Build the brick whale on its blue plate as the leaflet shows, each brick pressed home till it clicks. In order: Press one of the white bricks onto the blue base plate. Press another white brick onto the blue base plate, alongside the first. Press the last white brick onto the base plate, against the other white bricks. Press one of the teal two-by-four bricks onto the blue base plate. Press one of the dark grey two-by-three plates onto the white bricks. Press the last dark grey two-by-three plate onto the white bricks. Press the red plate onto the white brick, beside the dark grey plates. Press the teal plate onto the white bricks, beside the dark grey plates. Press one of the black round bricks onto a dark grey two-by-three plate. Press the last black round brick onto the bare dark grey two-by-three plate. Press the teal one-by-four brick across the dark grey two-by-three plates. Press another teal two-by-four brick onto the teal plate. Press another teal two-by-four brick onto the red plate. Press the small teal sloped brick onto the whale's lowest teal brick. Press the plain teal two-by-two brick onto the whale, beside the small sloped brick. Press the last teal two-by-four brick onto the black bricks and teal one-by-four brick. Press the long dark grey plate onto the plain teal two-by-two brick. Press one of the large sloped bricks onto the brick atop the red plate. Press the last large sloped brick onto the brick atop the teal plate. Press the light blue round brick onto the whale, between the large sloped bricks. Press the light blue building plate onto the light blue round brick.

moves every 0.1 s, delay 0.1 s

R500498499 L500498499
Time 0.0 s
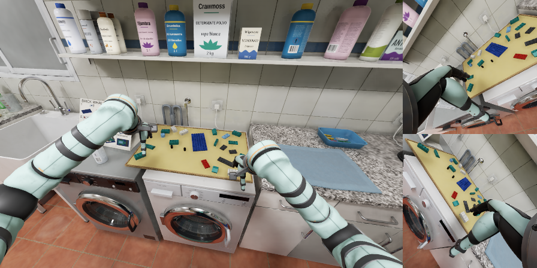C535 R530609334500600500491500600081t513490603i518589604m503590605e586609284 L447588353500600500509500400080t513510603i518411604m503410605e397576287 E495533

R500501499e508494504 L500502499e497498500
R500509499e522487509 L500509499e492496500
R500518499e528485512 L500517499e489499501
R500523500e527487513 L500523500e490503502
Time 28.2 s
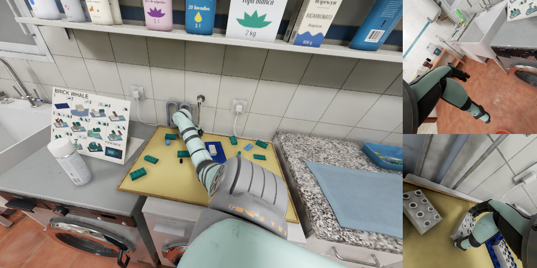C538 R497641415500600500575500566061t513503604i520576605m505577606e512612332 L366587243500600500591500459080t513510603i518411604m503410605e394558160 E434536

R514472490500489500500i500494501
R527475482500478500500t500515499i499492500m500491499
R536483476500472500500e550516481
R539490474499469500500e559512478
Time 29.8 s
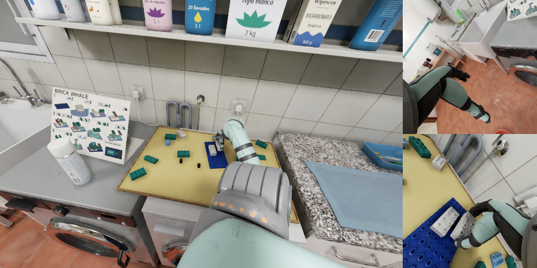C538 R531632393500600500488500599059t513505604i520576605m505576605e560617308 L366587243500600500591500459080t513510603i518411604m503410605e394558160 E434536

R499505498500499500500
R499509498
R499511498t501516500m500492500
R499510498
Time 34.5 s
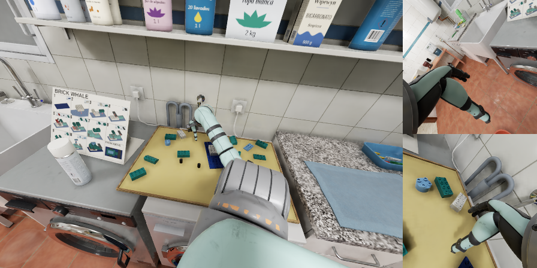C538 R492632413501600497458504591076t512495605i521583606m505583606e539610332 L366587243500600500591500459080t513510603i518411604m503410605e394558160 E434536

R465506527503492501500
R474506519502494501500
R484505511502496501500
R492502505
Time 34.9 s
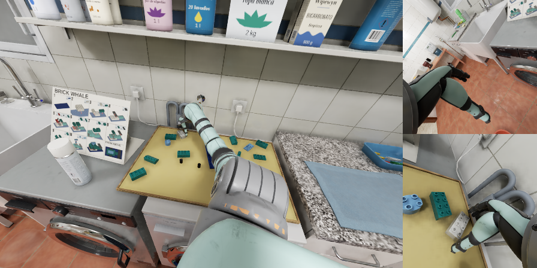C538 R479635423500600499449501586076t512495605i521583606m505583606e526604340 L366587243500600500591500459080t513510603i518411604m503410605e394558159 E434536

hold
hold
hold
hold
hold
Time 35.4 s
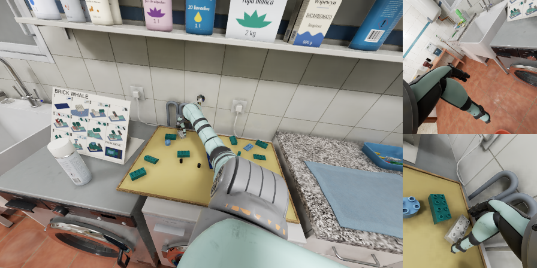C538 R477636424500600500448500586076t512495605i521583606m505583606e524603341 L366587243500600500591500459080t513510603i518411604m503410605e394558160 E434536

R500507498500499500500
R500515497
R501511497
R501502498501500500500
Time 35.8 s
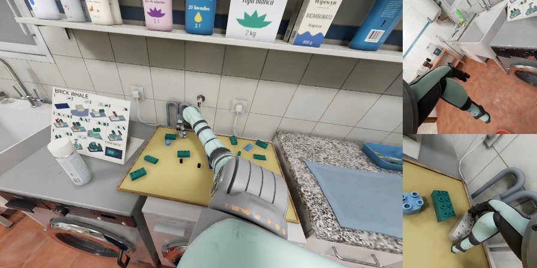C538 R477640424500600500447500585076t512495605i521583606m505583606e524604340 L366587243500600500591500459080t513510603i518411604m503410605e394558160 E434536

hold
hold
R500499498t500503500i499499500m500498500
R500500499t500505500i499497500m500496500
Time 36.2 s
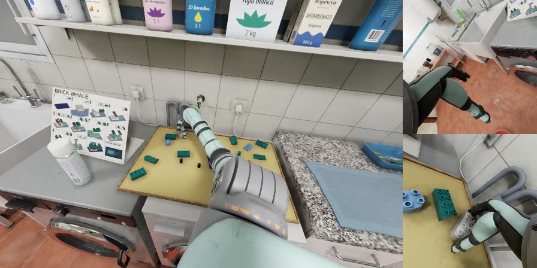C538 R477641424500600500447500585076t512495605i521583606m505583606e524604340 L366587243500600500591500459080t513510603i518411604m503410605e394558160 E434536

Rm500496500
Rt500504500i500497500m500496500
Rt500504500m500496500
Rt500504500i500498500m500496500
Rt500504500i500498500m500495500
R501496498t500501500i500498499m500499500
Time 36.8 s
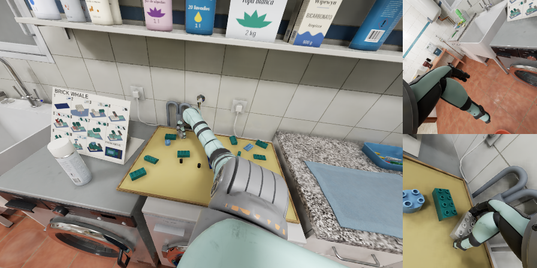C538 R477641424500600500447500585063t513502605i520579606m505577606e524604340 L366587243500600500591500459080t513510603i518411604m503410605e394558160 E434536

R502483498500499500500t500499500m500501500
R505470497500496500500i500497500m500501500
R522470490500485500500i500495500
R541477482500473500500i500494500e533497497
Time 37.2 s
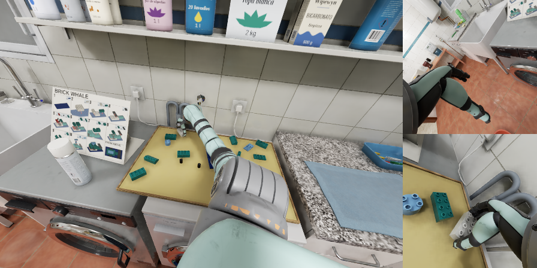C538 R478635423500600500445500584063t513502605i520577605m505577606e526603341 L366587243500600500591500459080t513510603i518411604m503410605e394558159 E434536

R550484479499466500500t500505500i500499500m500498499e536496495
R552490478500464500500t501511500i500498500m500496499e533493497
R552496478500464500500t501517500i500496500m500493499e529491497
R551499478499464500500t501514500i499493500e524487499
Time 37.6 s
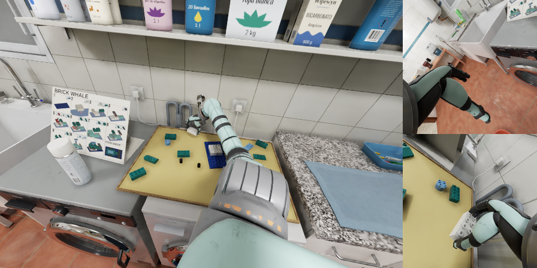C538 R497628415500600501414500550061t513502604i520575605m505576605e541601339 L366586243500600500591500459080t513510603i518411604m503410605e394558160 E434536

R549502479499466500500t501515500i499491500m500492500e518486501
R545504481500469500500
R534506485499476500500
R523506490499484499500
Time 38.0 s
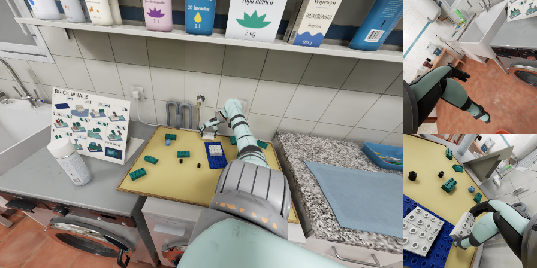C538 R518630407499600501400499502059t513504605i520575605m505575605e550597338 L366587243500600500591500459080t513510603i518411604m503410605e394558160 E434536

R512503494500492499500
hold
hold
hold
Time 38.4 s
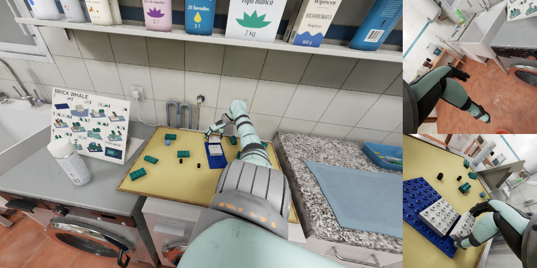C538 R524632405500600500401500487059t513503605i520575605m505575605e551595339 L366587243500600500591500459080t513510603i518411604m503410605e394558160 E434536

R501500498502500500500
R501503497504499500500
R501508497505499500500
R501512497504500500500
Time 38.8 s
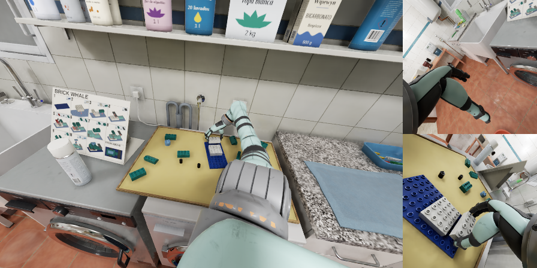C538 R524633404500600504401500486059t513503605i520575605m505575605e552596338 L366587243500600500591500459080t513510603i518411604m503410605e394558160 E434536

R501511497
R501508496
R501505497
R501503498
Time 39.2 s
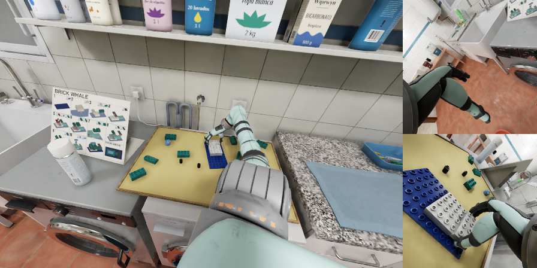C538 R524638404500600507401501487059t513503605i520575605m505575605e552600335 L366587243500600500591500459080t513510603i518411604m503410605e394558160 E434536

R500501498
R499501498
hold
R499500498
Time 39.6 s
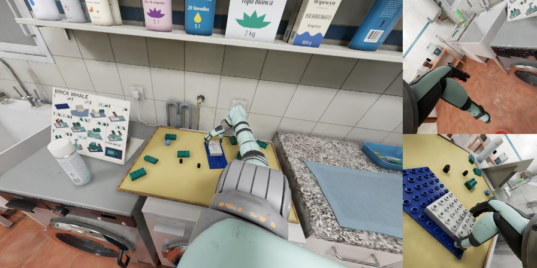C538 R524639404500600507401501487059t513503605i519574605m505574605e551600335 L366587243500600500591500459080t513510603i518411604m503410605e394558160 E434536

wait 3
R499500499
hold
Rt500516499i500493500m500494499
hold
hold
R499499499t500508500i500497500m500497500
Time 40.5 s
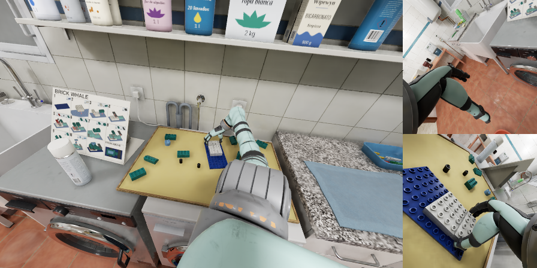C538 R524639404500600507401501487059t513502604i520574605m505574605e551600335 L366587243500600500591500459080t513510603i518411604m503410605e394558160 E434536

R499498499t500500501i499500500m500500501
Rt500499500i500501500m500501500
Rt500499500i500502500m500502500
Rt500499500i500503500m500503500
R501496498t500499500i500504500m500504500
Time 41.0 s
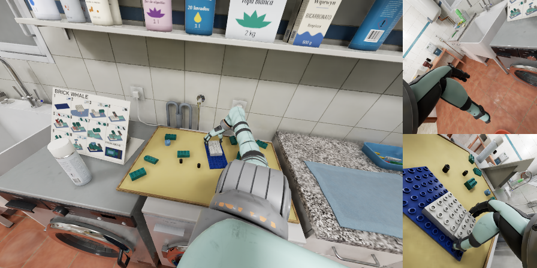C538 R524639404500600507401501487063t513499604i520575605m505575605e551600335 L366587243500600500591500459080t513510603i518411604m503410605e394558160 E434536

R502486498t500496500i500506500m500506500
R506476499500500499500t500497500
R522482501497500496500t500499500
R534492504494500494500
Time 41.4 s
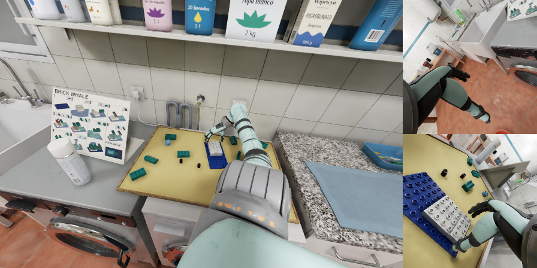C538 R526633404502600506401502487073t513496604i520581605m505581605e553598335 L366587243500600500591500459080t513510603i518411604m503410605e394558160 E434536

R527500503495500495500
R511505500
R503509499
R501512499
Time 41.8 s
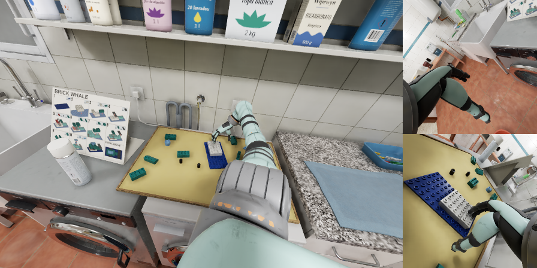C538 R535635405507600500401507486072t513497604i520582605m505582605e554592339 L366587243500600500591500459080t513510603i518411604m503410605e394558160 E434536

R502514498
R502515499
R502514500i501500501
R502514500i502500501
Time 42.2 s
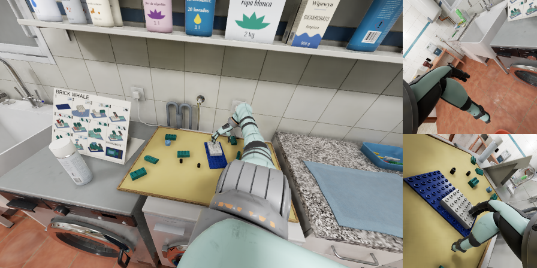C538 R535637406504600501401504486072t513497604i519581605m505581604e553593341 L366587243500600500591500459080t513510603i518411604m503410605e394559162 E434536

hold
Rm501501501
R502512500
R501507500i502500500
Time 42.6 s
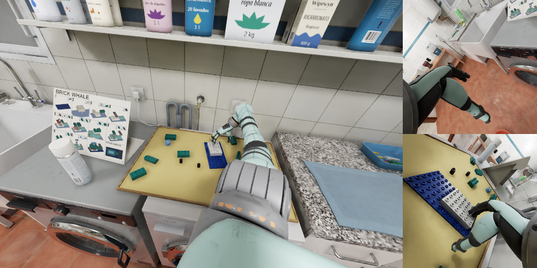C538 R535636406503600501401503486072t513497604i519581605m505581605e552593341 L366587243500600500591500459080t513510603i518411604m503410605e394559161 E434536

R500501500m501501502
R500495499i502501500
R501491499i502501500e502501497
R501492498
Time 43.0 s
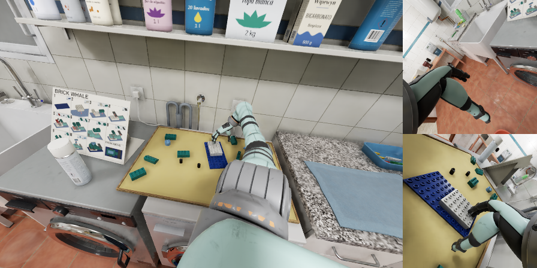C538 R535635405506600500401506486072t513497604i521582605m506582606e554592339 L366587243500600500591500459080t513510603i518411604m503410605e394558160 E434536

Ri499500500m500499499
R500496498
hold
R499498499500501500500t500504500i499497500m499499499
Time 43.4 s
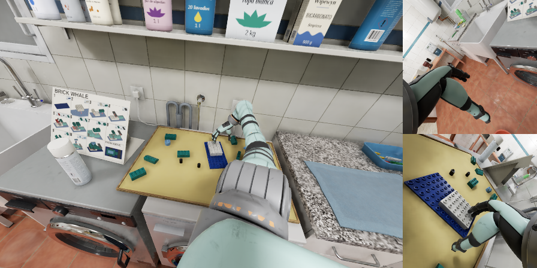C538 R535633405507600500401507486072t513497604i521582605m506581606e554592339 L366587243500600500591500459080t513510603i518411604m503410605e394558160 E434536

R491494501500507500500t500509500i500492500m499493500
R481490502500514501500t500513500i500488500m500488500
R467490504500523501500t500506500i500489500m500488500
R456493506501530501500t500505500i500496500m500495500
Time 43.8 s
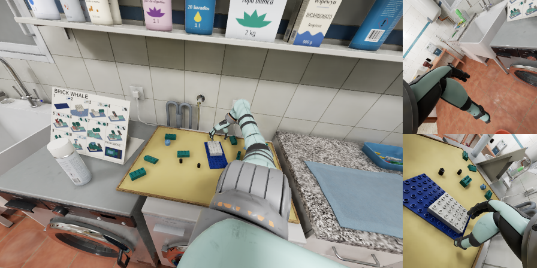C538 R529631406507600499400507502054t513507604i520573605m505573605e554594337 L366587243500600500591500459080t513510603i518411604m503410605e394558159 E434536

R451495507501533502500t500501500e487521492
R450496507501534502500t500508500i500498500m500498500e483520494
R450497507501534502500t500502500i500498500m500498500e481517497
R450499507502534502500t500505500i500497500m500497500e477515499
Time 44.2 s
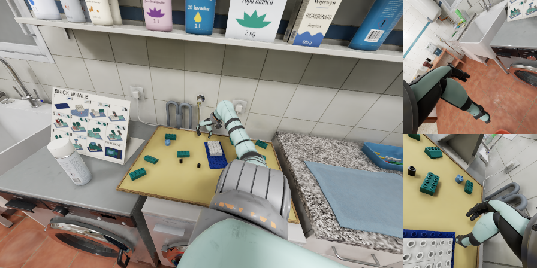C538 R508630409505600497413506549045t513511604i520569606m505569605e550602335 L366587243500600500591500459080t513510603i518411604m503410605e394558160 E434536

R450501507502535502500t500499500i500499500m500499500e471513501
R450502507502535501500e464511503
R450503507502534501500e456509505
R450503507502534501500
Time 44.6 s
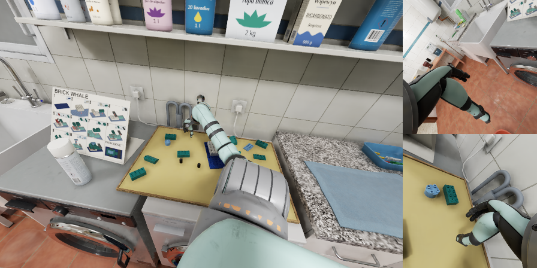C538 R486631413502600497449503586043t513512604i520568606m505567605e538607335 L366587243500600500591500459080t513510603i518411604m503410605e394558160 E434536

R453504507502532501500
R458505506502529500500
R468505503502522500500
R479504501502514500500
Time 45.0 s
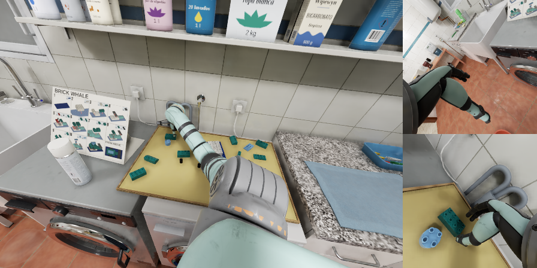C538 R466634416500600499492501600044t513511604i520568606m505567605e516608337 L366587243500600500591500459080t513510603i518411604m503410605e394558160 E434536

R491502500501507500500
R498499499
hold
hold
